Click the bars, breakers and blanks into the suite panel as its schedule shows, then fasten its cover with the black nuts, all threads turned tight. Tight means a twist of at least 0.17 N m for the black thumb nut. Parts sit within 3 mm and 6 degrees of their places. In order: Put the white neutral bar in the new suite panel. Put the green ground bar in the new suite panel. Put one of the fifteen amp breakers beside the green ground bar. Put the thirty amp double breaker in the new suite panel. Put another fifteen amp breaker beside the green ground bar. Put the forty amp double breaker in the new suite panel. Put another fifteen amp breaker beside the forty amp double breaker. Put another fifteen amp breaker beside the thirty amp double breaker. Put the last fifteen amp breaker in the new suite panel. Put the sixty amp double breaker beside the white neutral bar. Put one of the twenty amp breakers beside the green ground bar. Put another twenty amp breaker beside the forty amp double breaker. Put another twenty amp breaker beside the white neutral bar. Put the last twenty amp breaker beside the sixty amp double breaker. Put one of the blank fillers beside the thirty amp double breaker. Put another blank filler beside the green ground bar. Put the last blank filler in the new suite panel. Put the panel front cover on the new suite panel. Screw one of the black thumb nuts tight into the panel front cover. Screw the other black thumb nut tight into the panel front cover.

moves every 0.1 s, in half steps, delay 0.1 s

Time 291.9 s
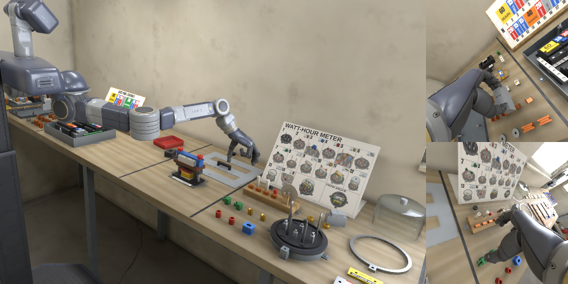C520 R536621538500600500600500497080t515500625i524594626m507594626r490540566l478539559e447574488 L256627727500600500436500423038t515483624i524429625m506429625r490457556l478458551e241586633

R558512467499508498500e515508545
R531524485499504498500
R514524495
R504514499
hold
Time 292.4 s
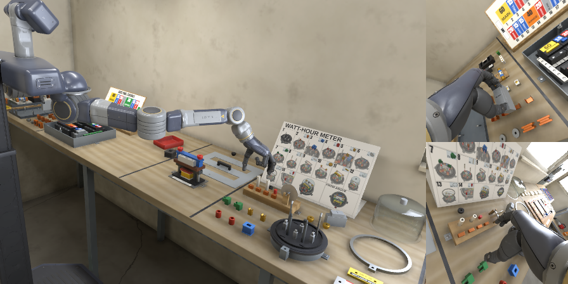C520 R548626532500600500600500492080t515500625i524594626m507595626r490540566l478539559e451577498 L256627727500600500436500423038t515483624i524429625m506429625r490457556l478458551e240586633

R498500501
hold
hold
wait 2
R498500500
R496500501
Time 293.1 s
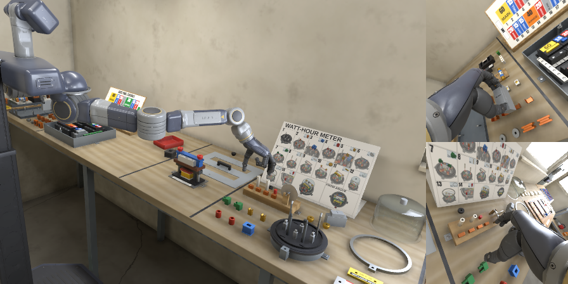C520 R548626532501600500600499492080t515500625i524594626m507595626r490540566l478539559e451577498 L256627727500600500436500423038t515483624i524429625m506429625r490457556l478458551e240586633

Lt501479495i498512497
hold
hold
B500499500
B502494500
B505484500
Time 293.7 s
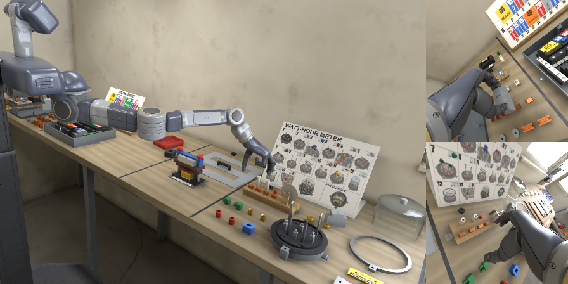C520 R547627532501600500600499493080t515500625i524594626m507595626r490540566l478539559e451577497 L256627727500600500436500423038t515483624i523429625m506429625r490457556l478458551e241586633

B508472501
B511461501
B514453500
B516447500
B518442501
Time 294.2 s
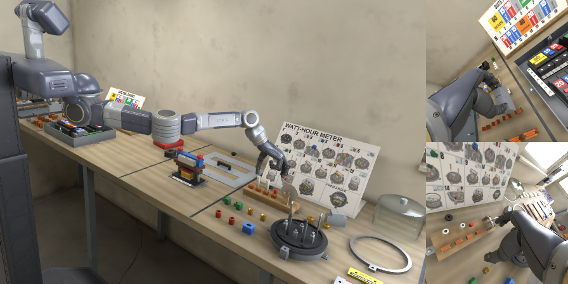C520 R563627526501600500600499493080t515500625i524594626m507595626r490540566l478539559e467578491 L272627721500600500436500423038t515483624i523429625m506429625r490457556l478458551e256586626

B519439501
B518438501
B518439501
B517442501
B516448501
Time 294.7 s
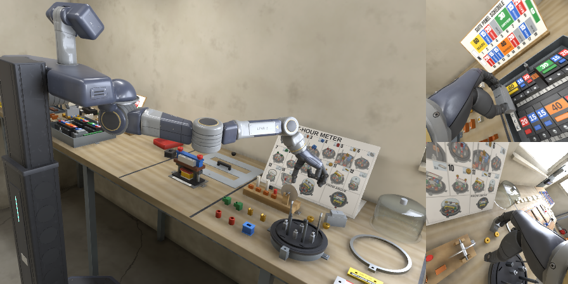C520 R595627514501600500600499493080t515500625i524594626m507595626r490540566l478539559e499577478 L303627707500600500436500423038t515483624i523429625m506429625r490457556l478458551e288586613

B513455501
B511463500
B508472500
B505483500
hold
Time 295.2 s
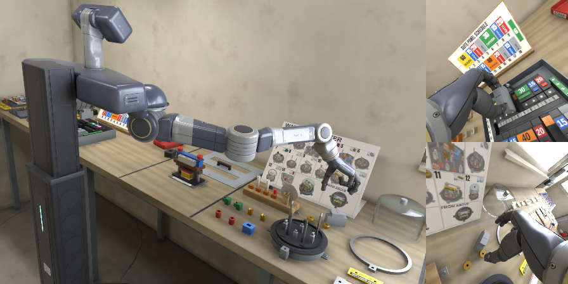C520 R618627505500600500600500493080t515500625i524594626m507595626r490540566l478539559e521577469 L326627698500600500436500423038t515483624i523429625m506429625r490457556l478458551e310586604

hold
hold
hold
hold
hold
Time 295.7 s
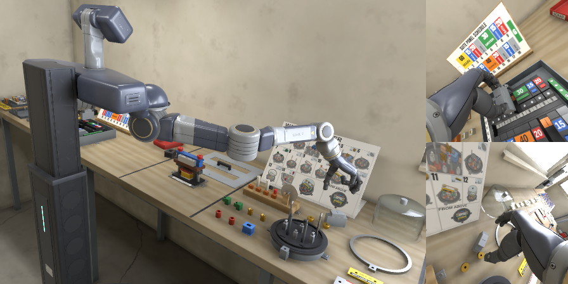C520 R618626505501600500600499493080t515500625i524594626m507595626r490540566l478539559e523577469 L326628698500600500436500423038t515483624i523429625m506429625r490457556l478458551e311586603

hold
hold
hold
hold
R499504498
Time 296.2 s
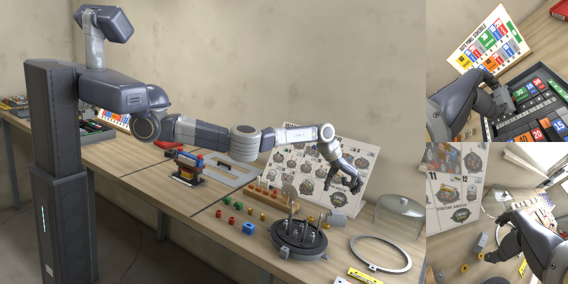C520 R619627504501600500600499493080t515500625i524594626m507595626r490540566l478539559e523577469 L327627697500600500436500423038t515483624i523429625m506429625r490457556l478458551e312586603

R499522496
R497540495
R499544496
R499538498
R499522498
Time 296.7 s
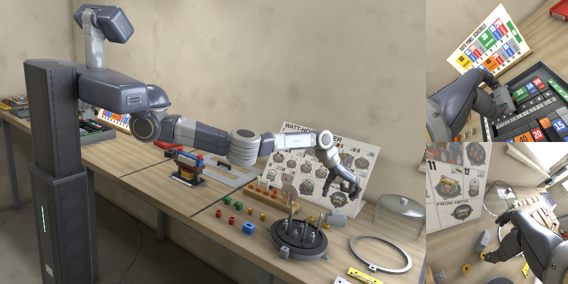C520 R619634504500600500600500493080t515500625i524594626m507595626r490540566l478539559e522581469 L327627697500600500436500423038t515483624i523429625m506429625r490457556l478458551e312586603

R499508498
hold
hold
hold
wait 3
R505506497500500502500t500503500i500496500m500495500 L500502498500498500500
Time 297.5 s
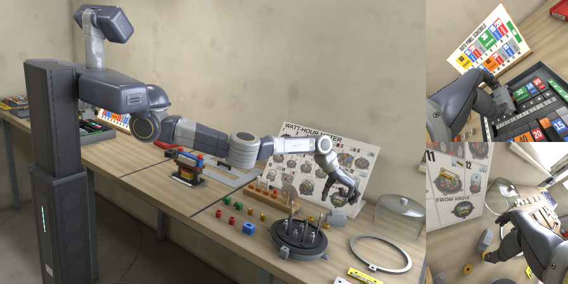C520 R619637504501600500600499493080t515500625i524594626m507595626r490540566l478539559e522583469 L327627697500600500436500423038t515483624i523429625m506429625r490457556l478458551e312586603

R512516495 L501508496500496498500
R510530494t500503500i500496500m500495500 L499516496500496498500
R505542495t499503500i500496500m500495500 L499520498
R502544499i500496500m500495500 L499524498500498500500
R500538498t500503500i500496500m500495500 L499528498
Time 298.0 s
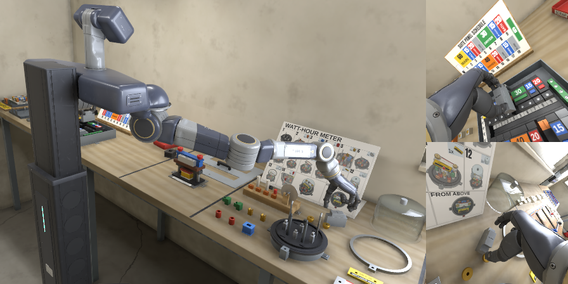C520 R621645503499600500600501493069t515504625i524588626m507587626r490540566l478539559e523586473 L327631697501600500438501421038t515483624i523429625m506429625r490457556l478458551e311589602

R499526498i500496500m500495500 L499530498
R499514498t500503500i500496500m500495500 L499530498
R498504500t500503500i500495500m500495500 L500528498
Ri500495500m500495500 L500526498
Rt500503500i500495500m500494500 L499522498
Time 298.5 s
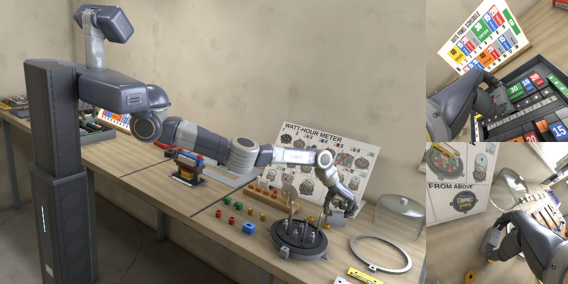C520 R621650503500600500600500493058t515508625i524582626m507580626r490540566l478539559e523589474 L327639697501600500439501421038t515483624i523429625m506429625r490457556l478458551e312593602

R499500498t500503500i500495500m500494500 L499516498
R499500498502500500500t500503500i500495500m500494500 L499512498
Rt500504500i500495500m500494500 L499510498
Rt500504500i500494500m500494500
Rt500504500i500494500m500494500 L500502500
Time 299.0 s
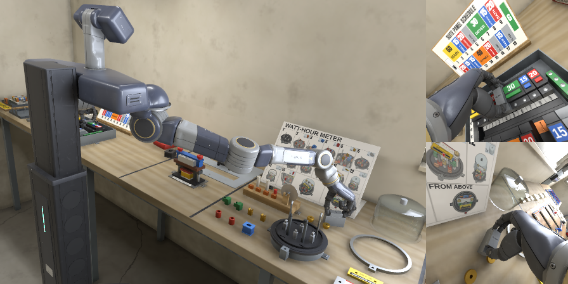C520 R621650503499600500600501493045t515512625i524574626m506571626r490540566l478539559e523589474 L327644697501600500439501421038t514483624i523429625m506429625r490457556l478458551e313596601

Rt500500499i500494500m500499500
Ri500494500
Rt500503499i500499499m500498499
Rt501512499i499497499m500495498r500500499
Rt501520498i499494498m499491497r500500497l501500497
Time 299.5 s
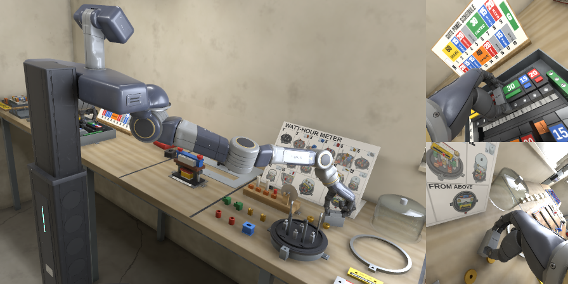C520 R621650503500600500600501493042t515512624i524568625m507568625r490540566l478539559e523589474 L327644697501600500439501421038t514483624i523429625m506429625r490457556l478458551e313596602

Rt501523497i499490498m499489497
Rr500500497 L498498500
Rt501522496i499489497m500488496r500500497l501501498
Rl501501498
Rr500500497l501501498
Rl500500498
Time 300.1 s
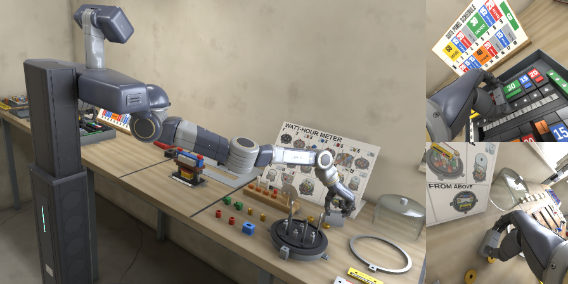C520 R621650503499600500600501493039t515514624i524568625m507567625r490540561l479540555e523589474 L327644697501600500439501421038t514483624i523429625m506429625r490457556l478458551e313596602

Rm499489496r500501497l500500498
R498494500 L499504498
R499488498r500501498l500501498 L499510498
R499478498 L498516500e501498502
R499472498 L498518500e503500505
R498472500r500501499l500501499 L499522498
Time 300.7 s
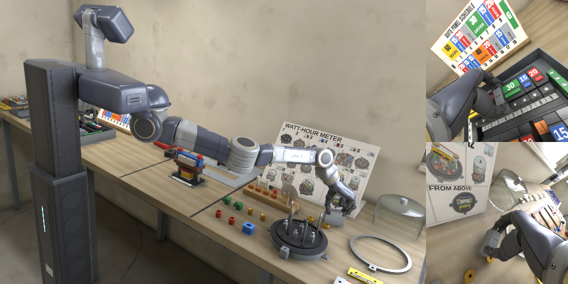C520 R621648503499600500600501493039t515514624i524568625m506567625r490541557l478541552e523588474 L327645697501600500439501421038t514483624i523430625m506429625r490457556l478458551e313596602

R498476500e504484499 L499528498
R498484501e504486501 L498532500t502478496m500508498
Rr499502499 L498534500t502477496i499510498m500510497
L498538500
hold
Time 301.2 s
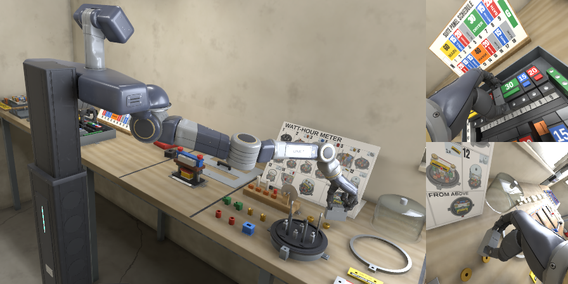C520 R622643502499600500600501493039t515514624i524568625m506567625r490542556l478542551e523585473 L327647697500600501439501421038t514484624i523430625m506430625r490457556l478458551e314596602

hold
hold
hold
hold
R494492507
R494490507
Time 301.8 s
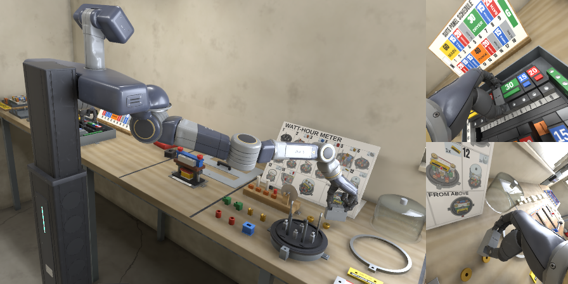C520 R622643502499600501600501493039t515514624i524568625m506567625r490543556l478542551e523585473 L327647697500600501439501421038t514484624i523431625m506430625r490457556l478458551e315596603

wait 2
R497496505
hold
L499530498
L497516497
L497504497
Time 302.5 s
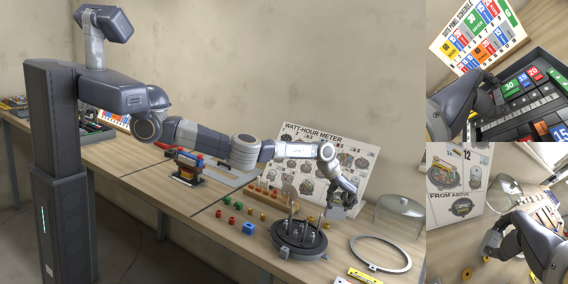C520 R621642503499600501600501493039t515514624i524568625m506567625r490543556l478542551e523585473 L327647697500600500439500421038t514484624i523431625m506430625r490457556l478458551e314596603

L499496498
L499492498
hold
hold
L500494498500500500500
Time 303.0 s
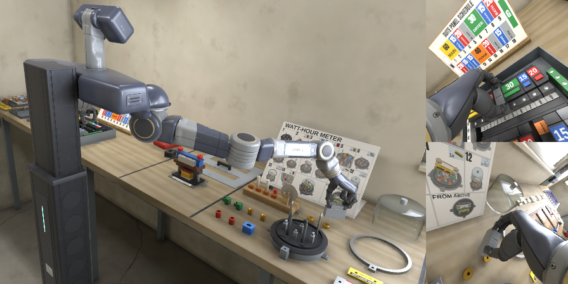C520 R621642504499600500600501493039t515514624i524568625m506567625r490543556l478542551e523585473 L327646697501600500439500421038t515483624i524430625m506430625r490457556l478458551e314596602

hold
hold
L499498498
hold
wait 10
R499484498 Lt501482497i499508498m500508497
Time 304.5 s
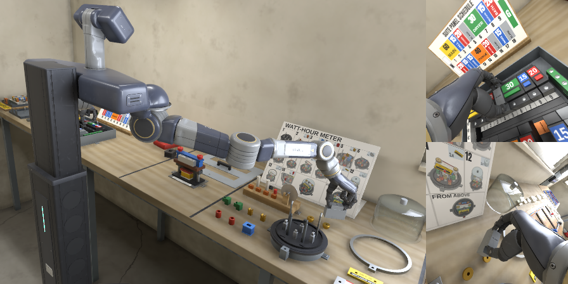C520 R621642504499600500600501493039t515514624i524568625m506567625r490543556l478542551e523585473 L326647697501600500439500421038t515483624i524430625m506429625r490457556l478458551e314596602

R496466499 L500496498t500493499i500503499m500503499
R482446508 Lt500501500i500499500m500499500
R460436519500496500500 L499492498t500502500i500498500m500498500
R434432533500492500500e485464447 L499478498t500503500i500497500m500497500
R410434547500490500500e483464446 L501464496t500503500i500496500m500496500
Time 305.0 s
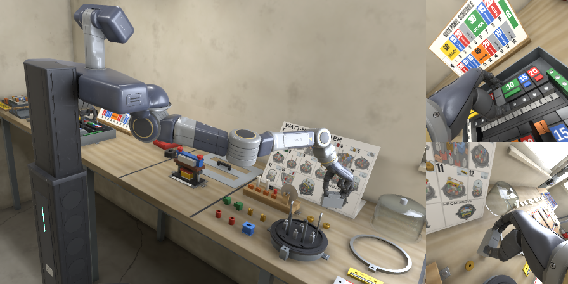C520 R615630507500600500600500495039t515514624i524568625m506567625r490543556l478542551e522580467 L326645697501600500439500421043t514486624i524428625m506427625r490457556l478458551e314596602

R391434557500490502500e479464451 L517462492t500501500i500494500m500495500r500502504l500500502e496490501
R381436563500488502500e483464463 L535468482t500499500m500496500r500501503l501502505e486494488
R377448568501486502500e486468474 L570480466t501498500r501503504l500501503e478504472
R376466567501486502500e489476485 L605494450r500501505l501502505e480514466
R378480566500488502500e497482495 L627498439500502500500t500498500e485512471
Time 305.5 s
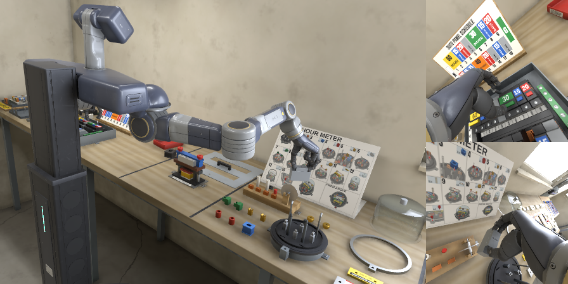C520 R585614523500600500600500506039t515514624i524568625m506567625r490543556l478542551e517571455 L338638692500600500439500421049t515486624i524422625m506422625r490460560l478460555e310594598

R378494566500488502500e502488507 L636500436t500499500r500499503e494510484
R377500568501486502500e508490517 L640498437r500500502l500500502e500506498
R377500568501486502500e513490528 L640498437r500500502e509504513
R380500566501486502500e519490540 L638500436e516502525
R383498563500488502500e522488551 L638500436e527500538
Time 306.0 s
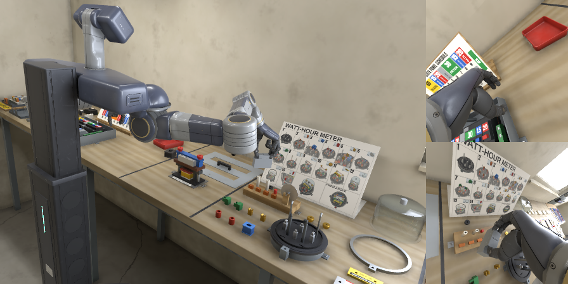C520 R552613541500600500598500518039t515514624i524568625m506567625r490543556l478542551e517567456 L376638675500600500438500421048t515485624i524422625m506422625r490460565l478461559e309596596

R399498555500490502500e521490555 L638498436e539500549
R421500542500492502500e517492548 L636498436500502500500e551500558
R450500526501494502500e510496534 L636498436e564504564
R474500512 L638498436e581500570
R489500503 L639498434e596500570
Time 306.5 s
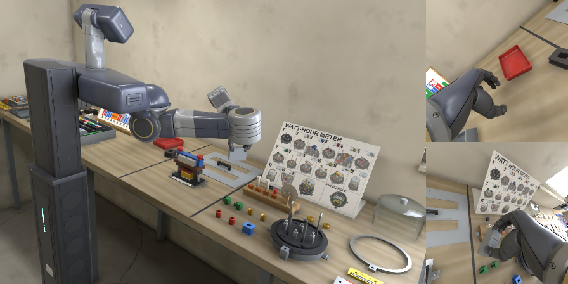C520 R531613553500600500597500526039t515514624i524568625m506567625r490543556l478542551e522564468 L413638659500600500437500422048t515485624i524422625m506422625r490460566l478461560e321596609

L638498436e609500565
L638498436500500498500e622500556
L636498436e633498544
L636498436e641496532
R499498498 L636498436500502500500e644494518
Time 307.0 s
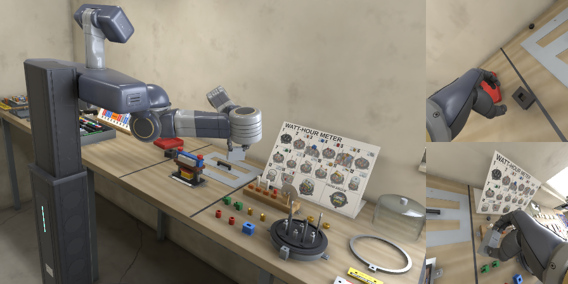C520 R530613554499600500597501526039t515514624i524568625m506567625r490543556l478542551e522564469 L451638641500600500437500422048t515485624i524422625m506422625r490460566l478461560e352596626

L636500436e646490502
L636498436e646488486
L636498436e644484471
L636498436500502498500e639486455
L634498437e631486440
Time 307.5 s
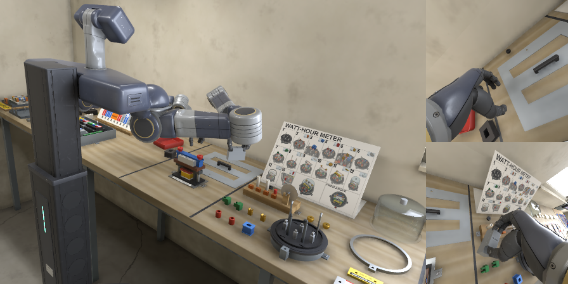C520 R530613554499600500597501526039t515514624i524568625m506567625r490543556l478542551e522564469 L489638624499600500437499423048t515485624i524422625m506422625r490460566l478461560e392593625

L629498440e624482426
L608500449e604482425
L583502459
L554514475
L528526488
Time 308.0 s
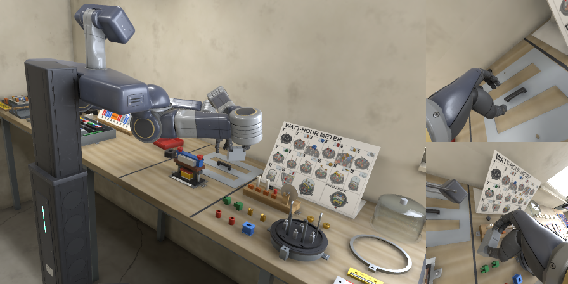C520 R530613553499600500597501526039t515514624i524568625m506567625r490543556l478542551e522564469 L519639610499600500436499423048t515485624i524422625m506422625r490460566l478461560e422588606

L507524498
L500510500
L498502500
hold
hold
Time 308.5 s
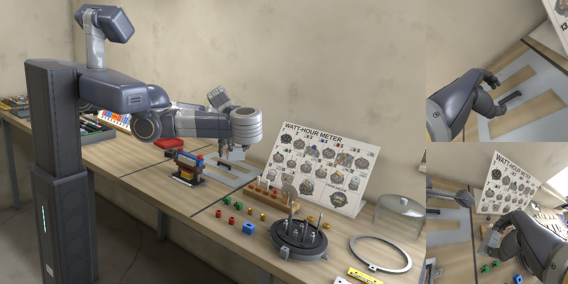C520 R530613554499600500597501526039t515514624i524568625m506567625r490543556l478542551e522564469 L522643610500600500436500423048t515485624i524422625m506422625r490460566l478461560e426590602

hold
L496498501
hold
R496500499 L496498501
R497502497 L494498500
L494498500
